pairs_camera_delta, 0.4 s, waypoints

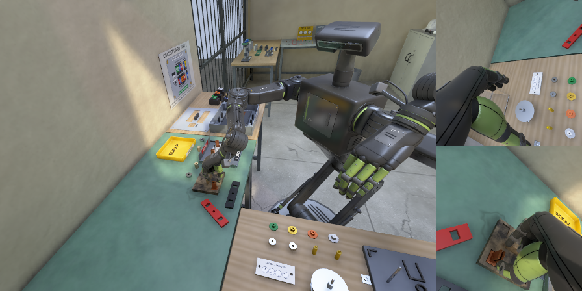R -20 141 868, 9 81 57, -96 -9 27, 15, tips 15 26 125, 15 68 126, 7 43 74, -10 40 66, -21 39 60. L 328 76 478, 8 81 58, 93 -27 25, 96, tips 15 12 123, 21 -106 124, 4 -106 125, -13 -107 122, -28 -104 102. Base. Camera 1537, -8 -81 -58

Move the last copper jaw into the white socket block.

R: position x=+3 y=+20 z=+14 rotation rx=-0.1 ry=+0.6 rz=+0.1 grip=+1 thumb thumb_x=+0 thumb_y=+0 thumb_z=+0 index index_x=+0 index_y=+0 index_z=+0 middle middle_x=+0 middle_y=+0 middle_z=+0 ring ring_x=+0 ring_y=+0 ring_z=-1 little little_x=+0 little_y=+0 little_z=+0 | L: position x=+0 y=+1 z=+0 | base forward=+0 left=+0 turn_left=+0.0
